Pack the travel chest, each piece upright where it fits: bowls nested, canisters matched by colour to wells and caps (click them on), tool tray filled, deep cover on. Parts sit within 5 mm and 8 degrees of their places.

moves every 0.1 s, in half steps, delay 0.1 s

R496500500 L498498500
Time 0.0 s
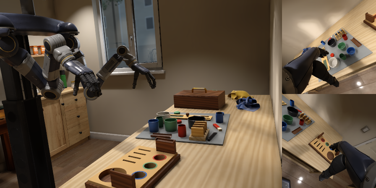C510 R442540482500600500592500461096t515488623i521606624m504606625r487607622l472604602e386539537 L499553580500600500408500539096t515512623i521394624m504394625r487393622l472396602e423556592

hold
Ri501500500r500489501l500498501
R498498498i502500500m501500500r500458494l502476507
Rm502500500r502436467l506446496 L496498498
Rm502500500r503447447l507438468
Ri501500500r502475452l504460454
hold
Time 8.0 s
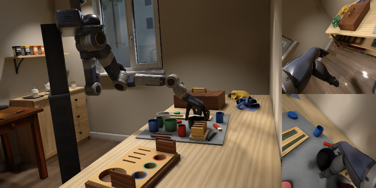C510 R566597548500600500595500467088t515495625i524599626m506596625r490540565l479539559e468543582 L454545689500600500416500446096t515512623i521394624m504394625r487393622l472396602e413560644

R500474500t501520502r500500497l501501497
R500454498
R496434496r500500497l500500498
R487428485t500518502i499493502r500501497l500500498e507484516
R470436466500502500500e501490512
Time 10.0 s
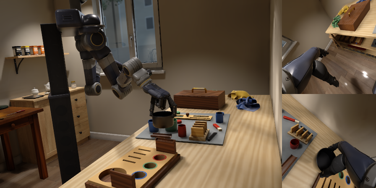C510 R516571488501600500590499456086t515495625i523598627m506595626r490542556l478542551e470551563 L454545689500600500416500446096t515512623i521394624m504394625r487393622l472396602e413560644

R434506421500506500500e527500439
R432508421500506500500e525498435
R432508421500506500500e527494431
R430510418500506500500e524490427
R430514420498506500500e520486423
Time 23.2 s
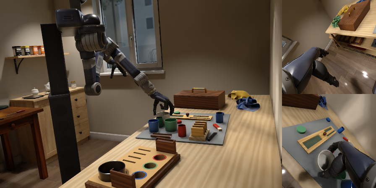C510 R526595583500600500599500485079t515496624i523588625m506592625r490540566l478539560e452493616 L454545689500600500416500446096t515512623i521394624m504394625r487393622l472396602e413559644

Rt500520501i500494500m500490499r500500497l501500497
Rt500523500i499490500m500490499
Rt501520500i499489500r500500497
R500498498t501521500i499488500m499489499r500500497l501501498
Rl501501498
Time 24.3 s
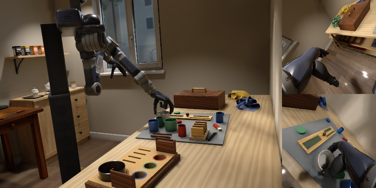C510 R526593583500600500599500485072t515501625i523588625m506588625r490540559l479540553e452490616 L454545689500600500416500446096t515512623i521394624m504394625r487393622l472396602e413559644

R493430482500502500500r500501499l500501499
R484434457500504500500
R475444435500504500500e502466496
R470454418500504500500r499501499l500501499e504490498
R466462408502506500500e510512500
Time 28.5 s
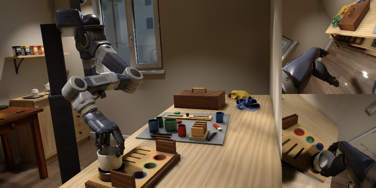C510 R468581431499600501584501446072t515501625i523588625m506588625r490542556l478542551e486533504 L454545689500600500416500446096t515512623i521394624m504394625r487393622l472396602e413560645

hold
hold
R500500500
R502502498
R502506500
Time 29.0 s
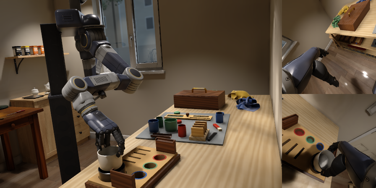C510 R468582431499600501584501446072t515501625i524588625m507588625r490543556l478542551e486534504 L454545689500600500416500446096t515512623i521394624m504394625r487393622l472396602e413560645

R498508500
R496514502498500498500
R496518502
R498522502
R498524502
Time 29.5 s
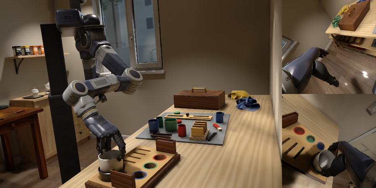C510 R469585431500600500584500446072t515501625i524588625m507588625r490543556l478542551e485535505 L454545689500600500416500446096t515512623i521394624m504394625r487393622l472396602e413560645

R498524502e500502504
R498520502
R498514502
R496510502t502520500i499488500m499489499
R498504502
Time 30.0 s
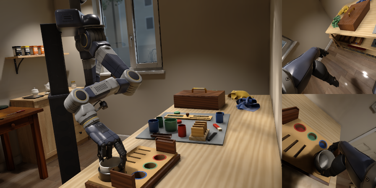C510 R469592431500600500584500446072t515501625i524588625m507588625r490543556l478542551e484536506 L454545689500600500416500446096t515512623i521394624m504394625r487393622l472396602e413560644

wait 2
R498498500
hold
R498498502t500516500i499491500m500493499
R498498502t500505500i500497500m500498500
Rt500499500i500501500m500501500
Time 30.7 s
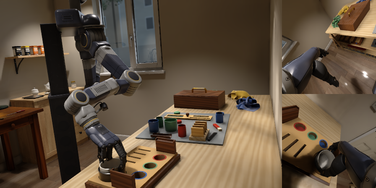C510 R469593431500600500584500446072t516500625i523587625m506588625r490543556l478542551e484536506 L454545689500600500416500446096t515512623i521394624m504394625r487393622l472396602e413560644

Rt500498500i500502500m500502500
Rt500497500i500504500m500503500
Rt500497500i500504500m500504500
Rt500494500i500509500m500510500r500499502l501498502
Rt500497500i500508500r500498506l500499503
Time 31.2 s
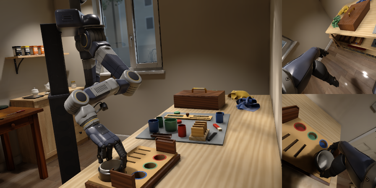C510 R469593431500600500584500446081t516496624i523592625m506592625r490543556l478542551e484536506 L454545689500600500416500446096t515512623i521394624m504394625r487393622l472396602e413560644

Rt499500500m500506500r500499504l501498506
Rr500499503l500499503
R498496502r500500502
R500484504l500500502
R504470508t500504500i500496500m500496500r500499505l501499504
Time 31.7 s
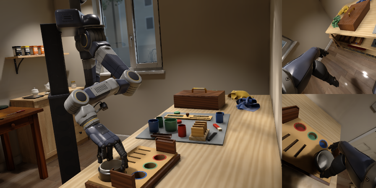C510 R469592431500600500584500446090t515495624i523599625m506599625r490541562l478540556e484536506 L454545689500600500416500446096t515512623i521394624m504394625r487393622l472396602e413560644

R513464529t500505501i500498500m500498500r500499504
R525464553t500503500i500498500m500497500
R537468572500498500500t500505500i500498500m500497500e537506568
R544474584t500512501i500494501m500493500r500500497l500501498e536506582
R546478590500496500500t500502500i500498500m500498500r500501500l500501500e530506592
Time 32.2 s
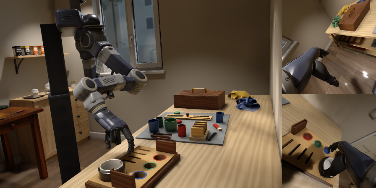C510 R476583444500600499584499447080t515501625i523595626m506595625r490540566l479539560e491537516 L454545689500600500416500446096t515512623i521394624m504394625r487393622l472396602e413560644

R546482590t500496500i500501500m500501500r500500501e523502595
R548486590502496498500t500492499r500500502l500500501e519496599
R548488590502496498500m500502500e515490601
R548490590502496500500e513480603
R550492591502494500500e511470605
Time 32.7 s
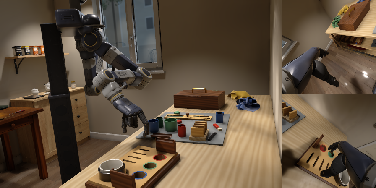C510 R490579469501600499586499449081t515499625i523595626m506595625r490540566l478539560e497537544 L454545689500600500416500446096t515512623i521394624m504394625r487393622l472396602e413559644

R550492593e505462606
R548494592502496500500e497454608
R548496590502494500500e489448608
R548498590502494500500e479442603
R548500590e471436601
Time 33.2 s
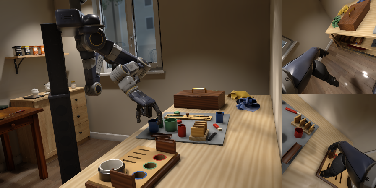C510 R504578495501600499588499453082t515498624i523595626m506595625r490540566l478539560e497526574 L454545689500600500416500446096t515512623i521394624m504394625r487393622l472396602e413559644

R548500590500496500500e463430594
R548502590500494500500
R548504590
R548508588500496500500
R548510588500496500500
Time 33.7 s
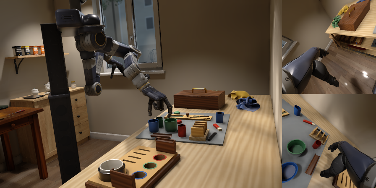C510 R518578521500600500590499457082t515498624i523595626m506595625r490540566l478539560e486507600 L454545689500600500416500446096t515512623i521394624m504394625r487393622l472396602e413560644

R548516586500496500500e464440536
R546522584
R539526570500498500500
R530530552
R517528531
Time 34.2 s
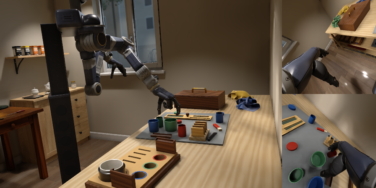C510 R530584543500600499591500459082t515498624i523595626m506595625r490540566l478539560e476494609 L454545689500600500416500446096t515512623i521394624m504394625r487393622l472396602e413560644

R505524512
R500514502
hold
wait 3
R500500496
hold
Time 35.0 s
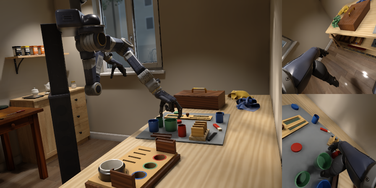C510 R532589546500600499591500459082t515498624i523595626m506595625r490540566l478539560e474495609 L454545689500600500416500446096t515512623i521394624m504394625r487393622l472396602e413560644

hold
hold
R498510498502498500500
R498520498t500504500i500497500m500496500
R498522498
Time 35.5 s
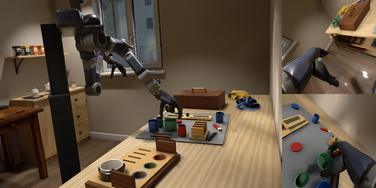C510 R532590546500600500592500460082t515498624i523595626m506595625r490540566l478539560e475497609 L454545689500600500416500446096t515512623i521394624m504394625r487393622l472396602e413560644

R498520498t500504500i500497500m500495500
R498512498t500504500i500497500m500495500
R498506498t500504500i500497500m500495500
Rt500504500i500497500m500495500
Rt500504500i500496500m500495500
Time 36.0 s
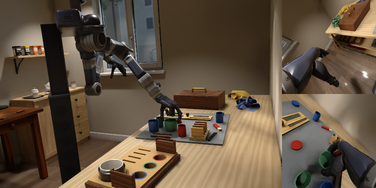C510 R532594545500600500592500460069t515505625i523590626m506587625r490540566l478539560e474501608 L454545689500600500416500446096t515512623i521394624m504394625r487393622l472396602e413560644

Rt500504500m500495500
R498500498t500499500i500497500m500495500
Rt500499500i500496500m500500499
Rm500501500
Ri500496500m500501500
Rt500501500i500501500m500499500
Rt500509500i500497500m500495500r500500499l501500499
Rt501518499i500493499m500492498r500500497l501500497
Rt501521498i500490499m500490498
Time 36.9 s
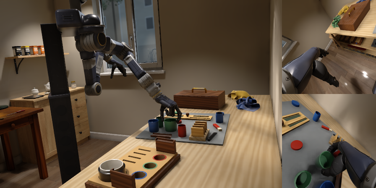C510 R532594545500600500592500460064t515506624i523585626m506584625r490540566l479539559e474502608 L454545689500600500416500446096t515512623i521394624m504394625r487393622l472396602e413560644

Rr500500497
Rt501521498i499488499m500488498r500500497l500500498
Rl500500498
Rr500500497l501500498
R498492496i499489499r500500497l501501498
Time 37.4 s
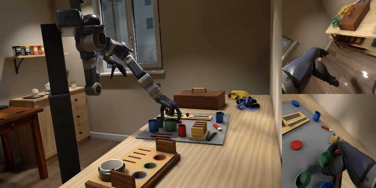C510 R532594545500600500592500460060t515508624i524583625m506582625r490540561l479539555e474502608 L454545689500600500416500446096t515512623i521394624m504394625r487393622l472396602e413560644

R494478492
R487464477500502500500r500501497l500500498e514474499
R474454455500504500500t501522498l500500498
R463454432500504500500
R456460420500506500500
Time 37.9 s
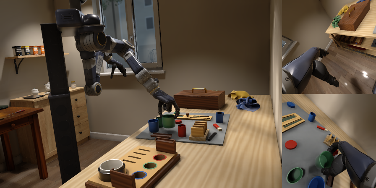C510 R528586538500600500591500458060t515508624i524583625m507582625r490541557l479540552e476498608 L454545689500600500416500446096t515512623i521394624m504394625r487393622l472396602e413559644

R452466414500508500500r499501499l500501499e537528472
R450470411502510500500e548534460
R450474411502510500500e550540452
R450478411500510500500r500502499l500501500e553542443
R450480409500510500500
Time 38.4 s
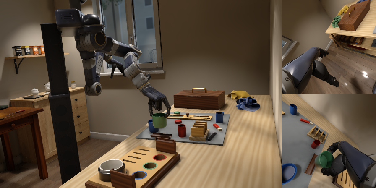C510 R515578515500600501587500451060t515508624i524583625m507582625r490541556l478541551e486507599 L454545689500600500416500446096t515512623i521394624m504394625r487393622l472396602e413559644

R448480409500512500500
R448482409500512500500
R450484409500512500500e541546402
R450486409500512500500e537540396
R448488409500512498500e527538393
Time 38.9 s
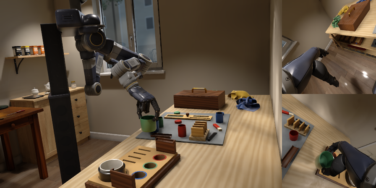C510 R501573489500600501581500442060t515508624i524583625m507582625r490543556l478542551e500520576 L454545689500600500416500446096t515512623i521394624m504394625r487393622l472396602e413559644

R448490409500512498500e517534391
R448490409498512500500e509524392
R448492409498510500500e501520392
R448494409500510500500e495514392
R448496409500510500500e489506395
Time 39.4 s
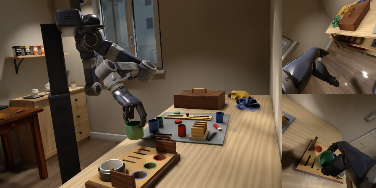C510 R487571464500600501575500433060t515508624i524583625m507582625r490543556l478542551e504529545 L454545689500600500416500446096t515512623i521394624m504394625r487393622l472396602e413559644

R448500409498510500500e483502401
R448504411498510500500e479498407
R448508413498510500500e474494413
R454514422498508500500e472494425
R463522436e473498443
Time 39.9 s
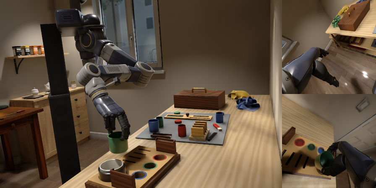C510 R473572439500600501568501427060t515508624i524583625m507582625r490543556l478542551e498529517 L454545689500600500416500446096t515512623i521394624m504394625r487393622l472396602e413559644

R476526457498504500500e478500465
R487522479
R494516494
hold
hold
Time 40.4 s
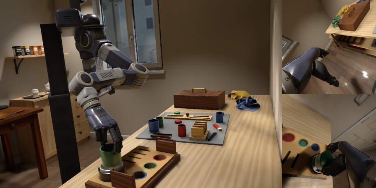C510 R469579431500600501567501426060t515508624i524583625m507582625r490543556l478542551e493529508 L454545689500600500416500446096t515512623i521394624m504394625r487393622l472396602e413559644

hold
hold
hold
R496498504
hold
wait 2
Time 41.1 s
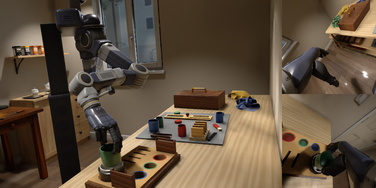C510 R468578431500600500567500426060t515508624i524583625m507582625r490543556l478542551e493530509 L454545689500600500416500446096t515512623i521394624m504394625r487393622l472396602e413559644

R498500500
R496504500
R496506502
R496510502
R498516502
R498522502
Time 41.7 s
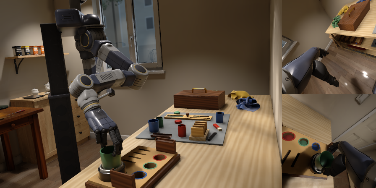C510 R468581431500600500567500426060t515508624i524583625m507582625r490543556l478542551e493530509 L454545689500600500416500446096t515512623i521394624m504394625r487393622l472396602e413559644

R498524500
R498526500
R496524502
R498522502e498504500
R498516502e500500498
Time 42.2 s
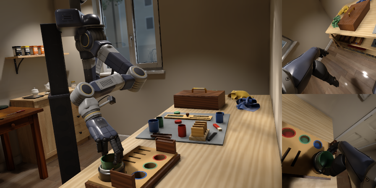C510 R468588431500600501567501426060t515508624i524583625m507582625r490543556l478542551e491533510 L454545689500600500416500446096t515512623i521394624m504394625r487393622l472396602e413559644

R498512502
hold
hold
hold
R498498500t500511500i499494500m500494500
Rt499500500i500499500m500499500
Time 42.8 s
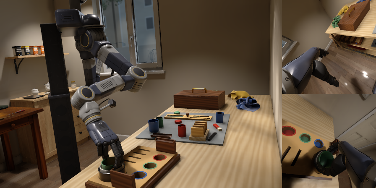C510 R468591431500600500567500426060t515508624i524583625m507582625r490543556l478542551e491533510 L454545689500600500416500446096t515512623i521394624m504394625r487393622l472396602e413560644

Rt500499500i500502500m500501500
Rt500498500i500503500m500503500
Rt500497500i500504500m500504500
Rt500493500i500509500m500510500r500499502l500499501
Rt500495500m500508500r500497503l501498505
